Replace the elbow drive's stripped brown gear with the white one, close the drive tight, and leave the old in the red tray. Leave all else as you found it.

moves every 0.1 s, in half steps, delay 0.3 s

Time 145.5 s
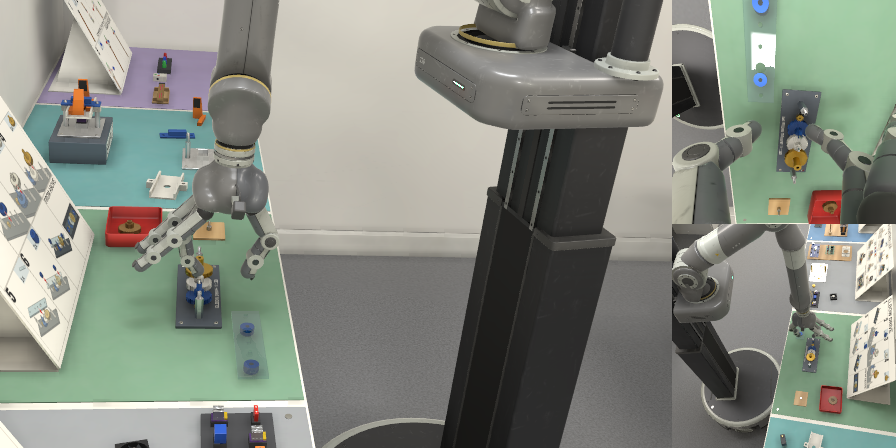C525 R472660543496600500402496483056t500459676i530624657m500538678r470624658e490493549

R530544443
R517544469r500501500
R506534490r500500501
R502518498r500500501
hold
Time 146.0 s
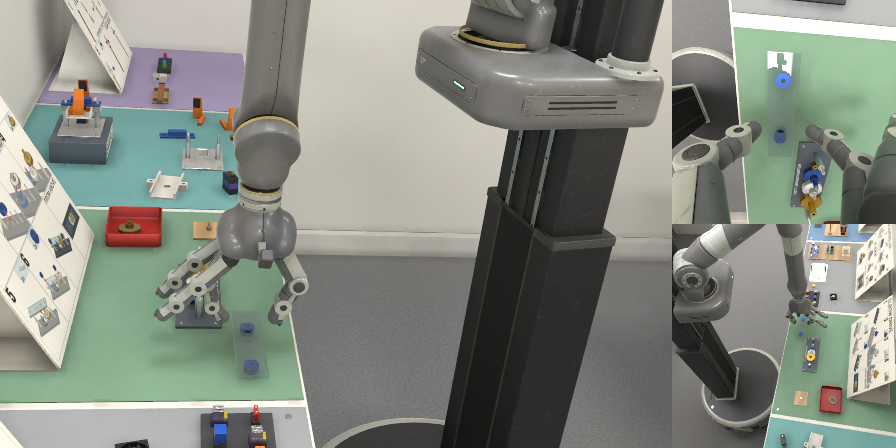C525 R484667522497600500401497484056t500459676i530624657m500538678r470624657e497499528

hold
hold
R500512500
R500524500t500504500m500496500
R500528500500500498500t500505500m500495500
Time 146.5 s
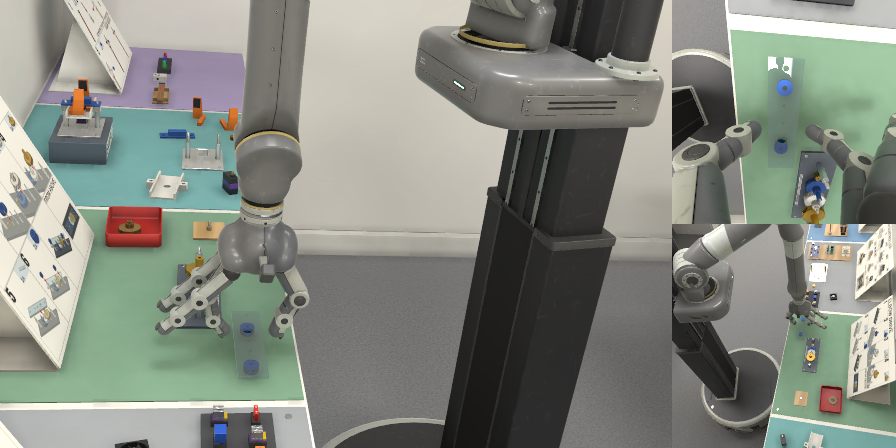C525 R484670522497600500401497484056t500459676i530624657m500538678r470624658e496503527

R500524500m500495500
R500514502t500505500m500495500
Rt500505500m500495500
Rt500505500m500495500
Rt500505500m500495500
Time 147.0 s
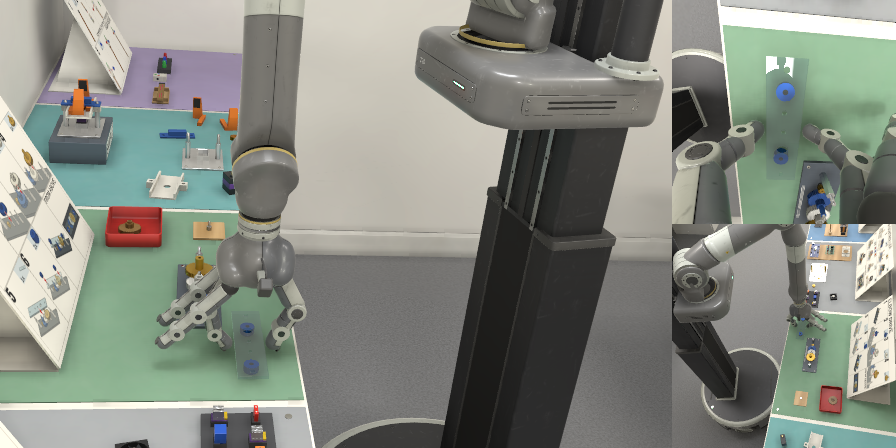C525 R484676521498600500401498484047t500463676i530624657m500534678r470623658e493508526

Rt500503499m500494498r500501499
Rt500510497i500497503m500483494r500498502
Rt500517495i500493506m500472490r500494505
Rt500519494i500491508m500472490r500491507
R500496500t500520494i500492507m500472490r500490507
